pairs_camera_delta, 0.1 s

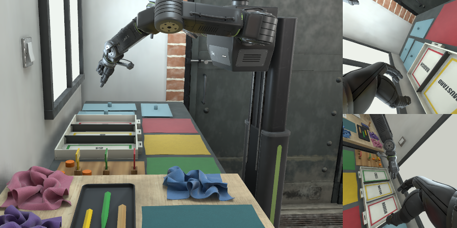R -117 -346 1647, -4 97 25, -74 14 -66, 60, tips 13 2 105, 20 73 106, 5 76 105, -8 34 56, -18 33 50. L -277 -127 1498, -45 85 28, 9 36 -93, 44, tips 12 -11 105, 20 -67 105, 5 -68 105, -8 -34 55, -18 -32 50. Base. Camera 501, 3 -97 -25

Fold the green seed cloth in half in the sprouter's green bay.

R: position x=+0 y=+22 z=-19 rotation rx=+0.4 ry=-3.2 rz=-0.6 grip=-12 thumb thumb_x=+0 thumb_y=+8 thumb_z=+0 index index_x=+0 index_y=-3 index_z=+0 middle middle_x=+0 middle_y=-6 middle_z=+0 ring ring_x=+0 ring_y=+0 ring_z=+1 little little_x=+0 little_y=+0 little_z=+0 | L: position x=+28 y=+14 z=-27 rotation rx=-0.3 ry=+0.7 rz=-2.7 grip=+1 thumb thumb_x=+0 thumb_y=+1 thumb_z=+0 index index_x=+0 index_y=+0 index_z=+0 middle middle_x=+0 middle_y=+0 middle_z=+0 ring ring_x=+0 ring_y=+0 ring_z=+0 little little_x=+1 little_y=-1 little_z=+0 | base forward=+0 left=+0 turn_left=+0.0
